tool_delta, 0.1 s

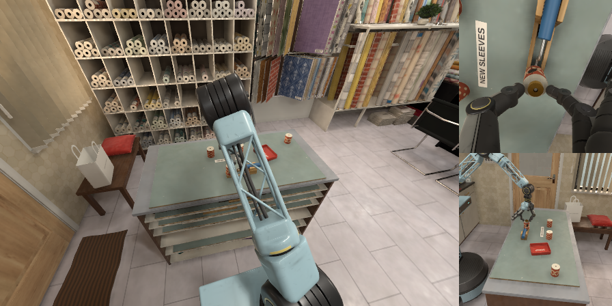R 3 730 773, 1 100 -4, 36 -4 -93, 39, tips 0 -32 176, 30 125 157, 0 30 178, -30 125 157. Base. Camera 1692, 0 64 76, 100 0 0

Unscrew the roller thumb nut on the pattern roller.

R500500496500500500491t500505500i500501500m500495500r500501500
